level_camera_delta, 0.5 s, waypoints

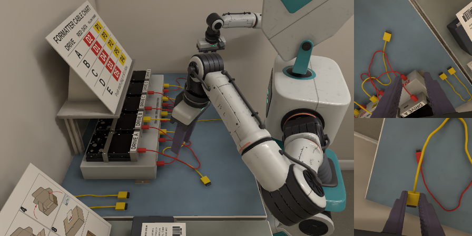R 148 621 1277, -6 97 25, -97 1 -23, 23. L 4 511 569, -22 97 14, -53 0 -85, 44. Base. Camera 722, -1 60 80, 100 1 0

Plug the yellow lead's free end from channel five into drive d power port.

R400480410499426500477 L500501500500500500500 B500500500
